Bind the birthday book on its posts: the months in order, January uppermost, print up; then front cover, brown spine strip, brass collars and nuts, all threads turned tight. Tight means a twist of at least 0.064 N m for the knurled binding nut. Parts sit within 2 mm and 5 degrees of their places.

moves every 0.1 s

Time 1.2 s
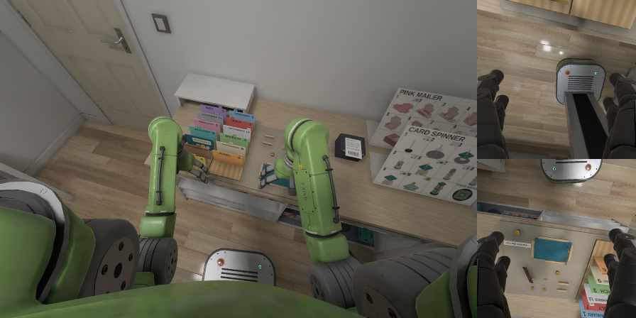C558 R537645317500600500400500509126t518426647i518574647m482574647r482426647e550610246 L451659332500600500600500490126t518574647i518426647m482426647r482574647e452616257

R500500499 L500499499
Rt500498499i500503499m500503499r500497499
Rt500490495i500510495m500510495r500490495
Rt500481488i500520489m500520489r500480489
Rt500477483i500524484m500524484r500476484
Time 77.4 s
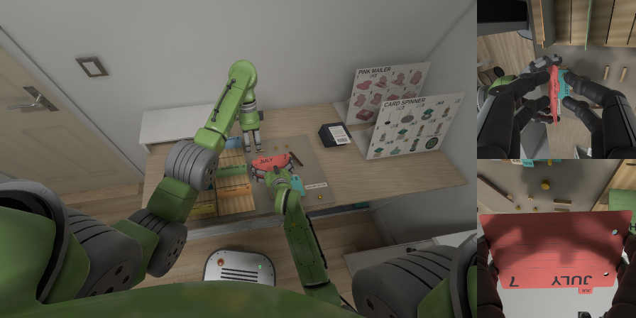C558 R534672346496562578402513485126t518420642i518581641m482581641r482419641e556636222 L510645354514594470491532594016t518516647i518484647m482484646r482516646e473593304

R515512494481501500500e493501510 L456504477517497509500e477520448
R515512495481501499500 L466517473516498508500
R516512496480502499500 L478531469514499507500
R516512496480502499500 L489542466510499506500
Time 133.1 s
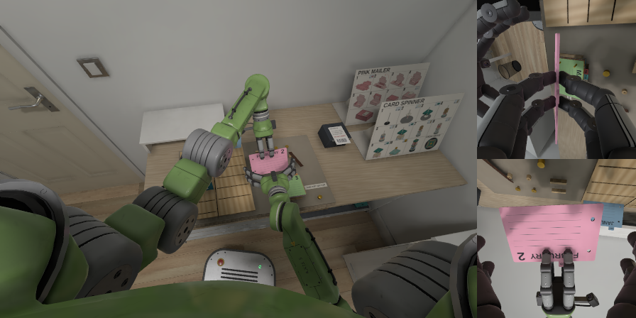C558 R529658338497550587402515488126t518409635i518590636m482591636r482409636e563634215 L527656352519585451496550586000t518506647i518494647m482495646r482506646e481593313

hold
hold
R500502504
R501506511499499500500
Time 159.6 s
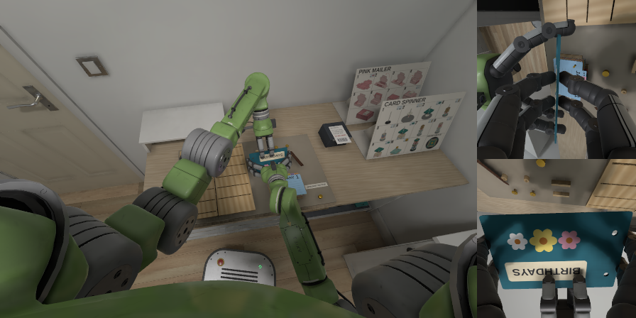C558 R530664350497553585402515488126t518420642i518582641m482582641r482419642e556638224 L527654352519586452496550587001t518509646i518492646m482492646r482509647e481593313

Lt500505500i500495500m500494500r500506500
Lt500508500i500493500m500493500r500508499
hold
Lt500503500r500503500
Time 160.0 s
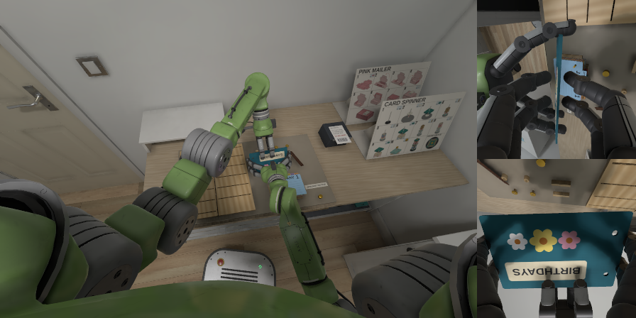C558 R530664350497553585402515488126t518420642i518582641m482582641r482419642e556638224 L527654352519586452496550587015t518517647i518485646m482485646r482516646e481593313

R499499499
Lt500499500m500499500
L499498500
R500502498 L498491504
R500505496e500499499 L494483508e499491507
R502509493499500500500e501500495 L486474511503499501500e494490503
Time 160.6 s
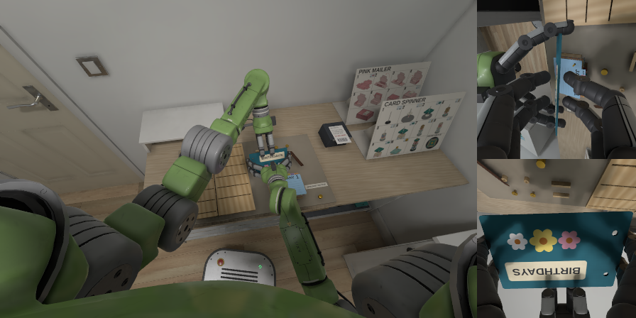C558 R530665350497553585402515488126t518420642i518582641m482582641r482419642e556638224 L526651354519586452496550587015t518516646i518485646m482484646r482516647e481591314

R503511491498500500500 L476472510507499503500e489492495
R508513491493500500500e497500498 L466480500512498505500e482501477
R512513492487501500500e493503506 L458492487515498507500t500503500i500496500m500497500r500503500e477513459
R514513493483501500500e494506507 L453505476517498508500t500509500i500491500m500491500r500508500e474522447
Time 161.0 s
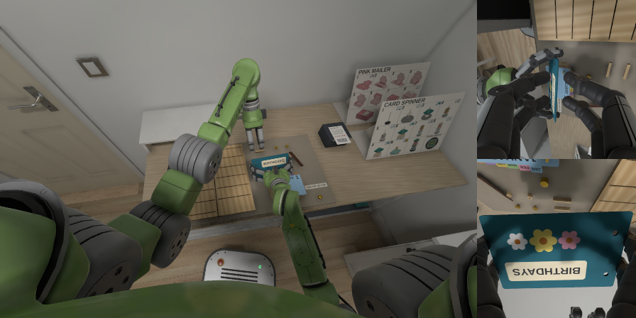C558 R534671346497561579402513487126t518420642i518582641m482582641r482419642e555639222 L513645355515593466491536593016t518516647i518484646m482484646r482517647e474592305

R515510494482501499500t500523507i500464509m500463509r500543510 L452509473517498508500t500514500i500486500m500486500r500513500
R515512495481501499500 L454518469514498507500t500516500i500483500m500483500r500517500
R515511495480501500500 L457523467512498506500t500517500i500482500m500482500r500518500
R516512496480501500500 L459526466511499506500t500517500i500482500m500482500r500519500
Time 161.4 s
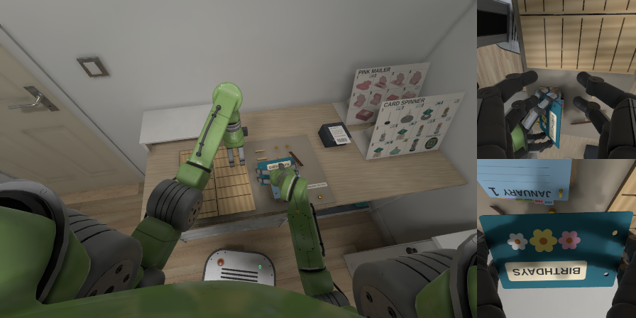C558 R540677345498579561402510485126t518420642i518582641m482582641r482419642e552640231 L495651345507599488486513598053t518535647i518466646m482466647r482534647e464605282

R516512496481501499500 L462525467510499506500t500517500i500482500m500482500r500518500
R516512495481501499500 L470520473507499505500t500517500i500481500m500482500r500518500
R516512494481501500500 L480514481505499503500t500517500i500481500m500482500r500518500
R516512495481501500500 L490508491t500516500i500482500m500482500r500518500
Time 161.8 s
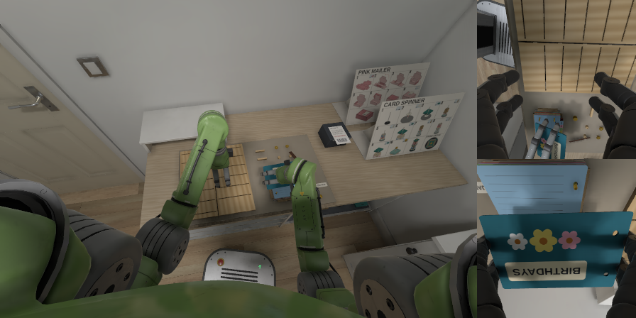C558 R547682342499592538402506483126t518420642i518582641m482582641r482419642e551639243 L483659334501600500484501599099t518558647i518443647m482443647r482557647e457615264

R516513496481501499500 Lt500516500i500483500m500483500r500517500
R516514496481501499500 L500500499500500501500
R516517495481501500500
R514521495484501500500 Lm500499500r500501500
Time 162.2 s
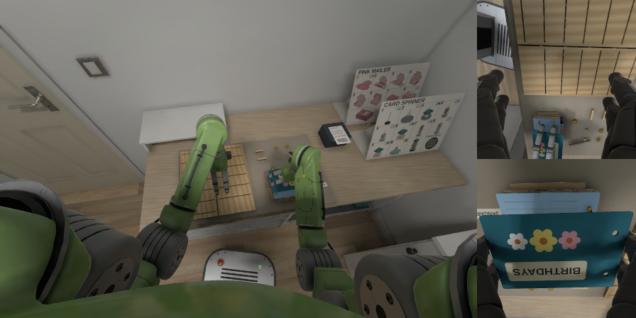C558 R554689340500599513401502483126t518420642i518582641m482582641r482419642e551638255 L482660334500600500483500599126t518574647i518425647m482426647r482574647e456615263

R510524496487500500500
R506521497492500499500
R502514498 L499500499
R500507498
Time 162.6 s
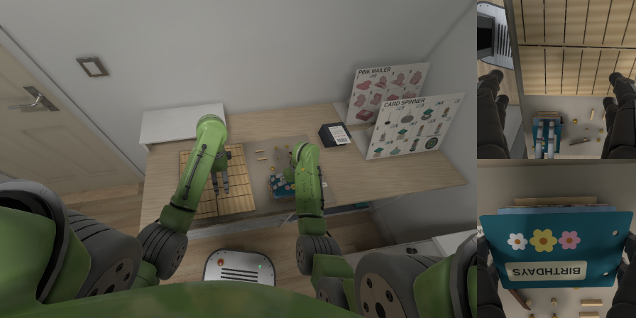C558 R557697338500600500401500484126t518420642i518582641m482582641r482419642e552637261 L482660333500600500483500599126t518574647i518425647m482426647r482574647e456615262

hold
hold
hold
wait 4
R500504499499500500500
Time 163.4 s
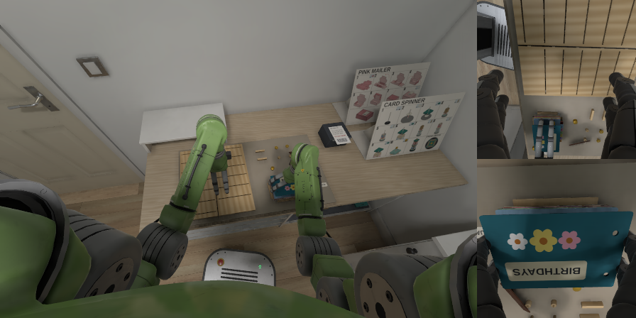C558 R557698338500600500401500484126t518420642i518582641m482582641r482419642e552637261 L482660333500600500483500599126t518574647i518425647m482426647r482574647e456615263

R500508499498500500500t500520507i500469509m500469509r500539510
R500509499t500516506i500477508m500476509r500532510
R500507500t500512505i500482507m500481507r500526509
R500506499t500510504i500486506m500485506r500522508
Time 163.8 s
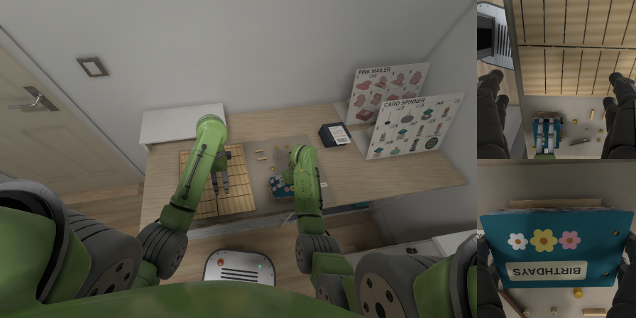C558 R557701338500600498401500484126t518420642i518583641m482583641r482419642e552637262 L482660333500600500483500599126t518574647i518425647m482426647r482574647e456615263

R500506499t500506503i500490505m500489505r500515506
Rt500502501i500496502m500496502r500505502
Rt500500499i500499500m500499500r500499500
Rt500499499i500500499m500500499r500499499
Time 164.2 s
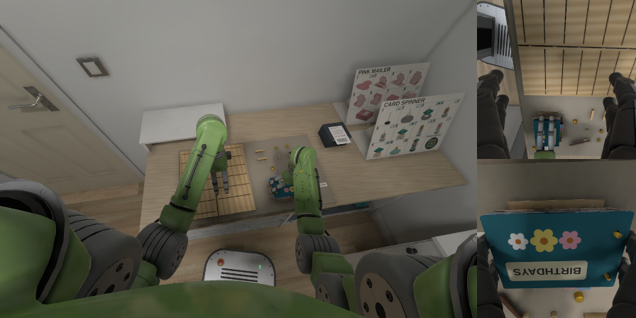C558 R557703338500600498401500484126t518419641i518585640m482585640r482417641e552638262 L482660333500600500483500599126t518574647i518425647m482426647r482574647e456615263

Rt500499499i500501499m500501499r500499499
Rt500498499i500502499m500502499r500499499
Rt500493495i500506496m500506496r500495496
Rt500492495i500507496m500506496r500494496
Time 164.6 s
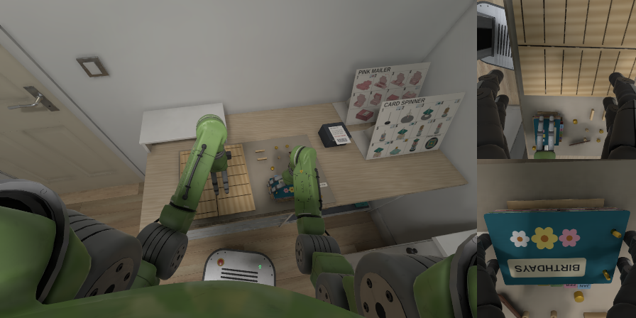C558 R557703338500600498401500484126t518415639i518587638m482588638r482415639e552638262 L482660333500600500483500599126t518574647i518425647m482426647r482574647e456615263

Ri500504497m500503497
Ri500501500m500501500r500497498
hold
hold
R500498499i500499500
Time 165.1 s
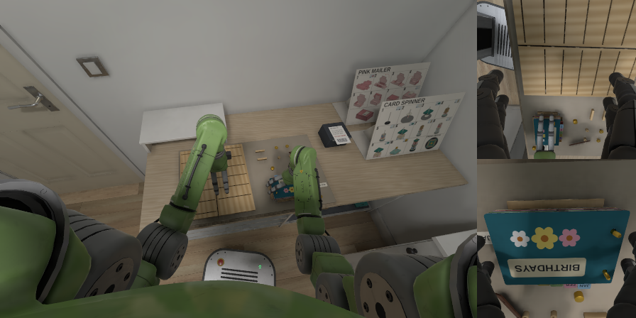C558 R557703338500600498401500484126t518409635i518591636m482591636r482409636e552638262 L482660333500600500483500599126t518574647i518425647m482426647r482574647e456615263

R500488499
R500478499
R500473499
R500475499
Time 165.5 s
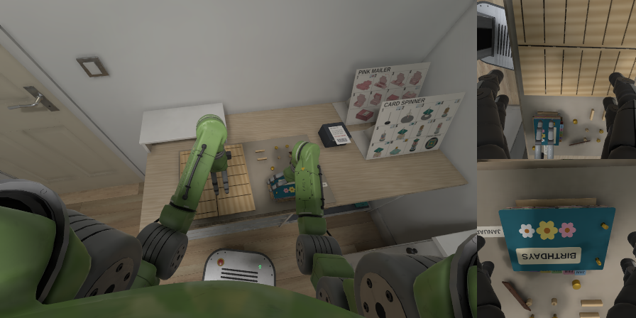C558 R557695338500600499401500484126t518409635i518591636m482591636r482409636e552637262 L482660333500600500483500599126t518574647i518425647m482426647r482574647e456615263

R499483500
hold
hold
hold
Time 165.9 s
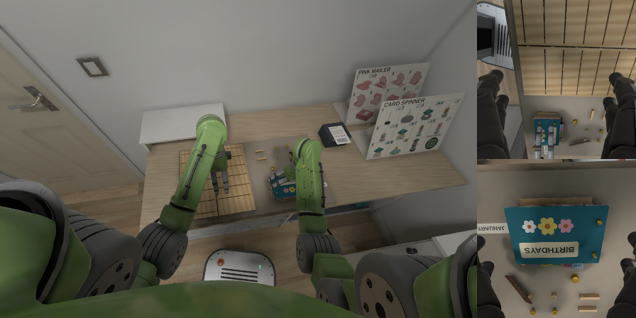C558 R557692338500600498401500484126t518409635i518591636m482591636r482409636e552636263 L482660334500600500483500599126t518574647i518425647m482426647r482574647e456615263

R500495499
R500488499
R500479499
R500474499
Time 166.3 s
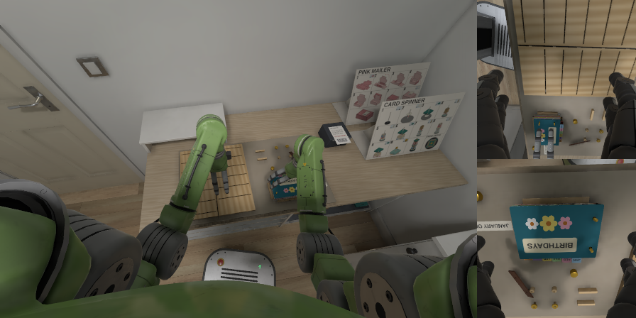C558 R557686338500600499401500484126t518409635i518591636m482591636r482409636e552635263 L482660333500600500483500599126t518574647i518425647m482426647r482574647e456615263

R500477499
R500484499
R500492499
hold
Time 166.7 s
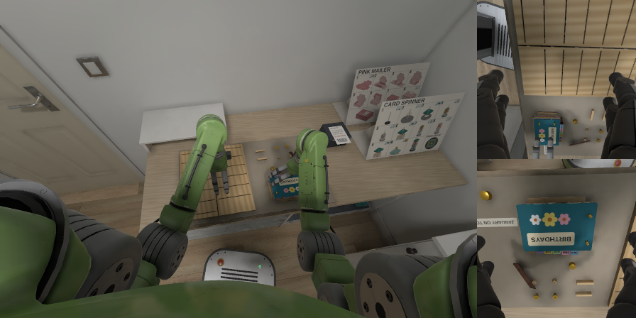C558 R557681338500600498401500484126t518409635i518591636m482591636r482409636e552633264 L482660334500600500483500599126t518574647i518425647m482426647r482574647e456615263

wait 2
L500500499
R500504499e500504500 L500505499e500506501
R500513499e500512500 L500513499e500514501
R500521499e500519500 L500520499e500520501
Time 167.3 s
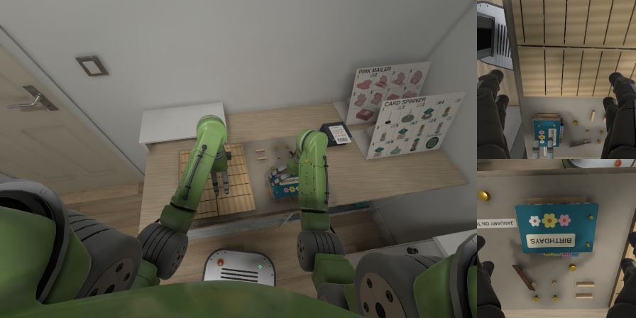C558 R557681338500600498401500484126t518409635i518591636m482591636r482409636e552633264 L482660334500600500483500599126t518574647i518425647m482426647r482574647e456616263

R500523500e500522500 L500522499e500522501
R500520500e500521501 L500520499e500521501
R499512499e500516501 L500513499e500516501
hold
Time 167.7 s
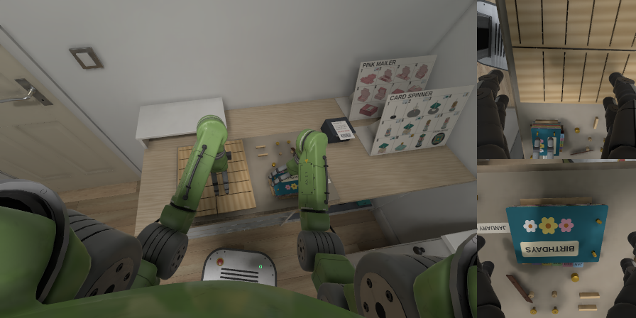C558 R557681338500600498401500484126t518409635i518591636m482591636r482409636e552633264 L482660333500600500483500599126t518574647i518425647m482426647r482574647e456616263

hold
hold
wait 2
Rm500499500
R500500499t500504503i500496503m500496503r500504503
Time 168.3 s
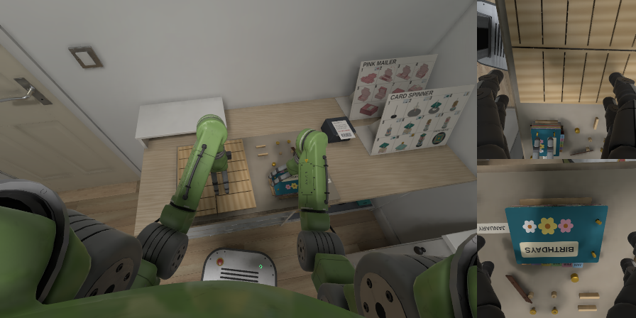C558 R557681338500600498401500484126t518409635i518591636m482591636r482409636e552633264 L482660334500600500483500599126t518574647i518425647m482426647r482574647e456616263

Rt500510508i500490507m500490507r500510507
Rt500514510i500486510m500486510r500514510
Rt500513508i500487508m500487508r500513508
hold
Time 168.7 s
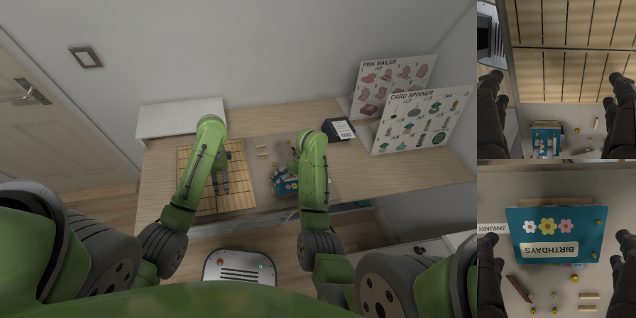C558 R557681338500600498401500484126t518423645i518578644m482578645r482421644e552633264 L482660334500600500483500599126t518574647i518425647m482426647r482574647e456616263

Rt500503501
hold
hold
R501500500t500505500i500494500m500494500r500506500
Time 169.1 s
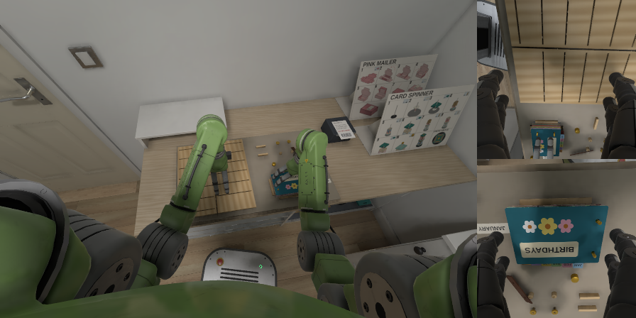C558 R557681338500600498401500484126t518426646i518574646m482574647r482426646e552633264 L482660334500600500483500599126t518574647i518425647m482426647r482574647e456616263

R501500502t500511500i500488500m500489500r500512500
R502500504500499500500t500511500i500488500m500488500r500512500
R503499507501498500500t500509500i500488500m500489500r500512500
R505500509501497500500t500506500i500488500m500489500r500512500
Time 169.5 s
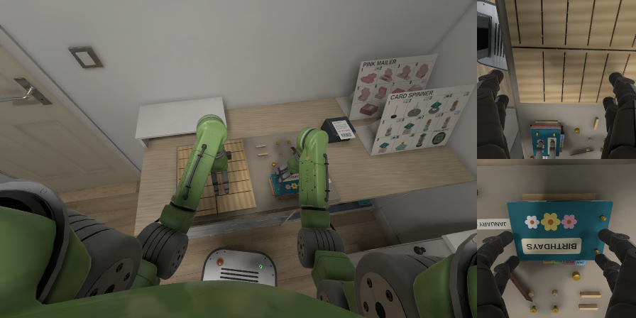C558 R558681341500600499402500482102t518440647i518558647m482559647r482442647e552633266 L482660334500600500483500599126t518574647i518425647m482426647r482574647e456616263

R507500511500496500500t500505500i500488500m500489500r500512500
R508500514500496500500t500505500i500488500m500489500r500512500
R508501516500496500500t500507500i500488495m500489498r500512495
R509501517501495500500t500508499i500488490m500489493r500512490
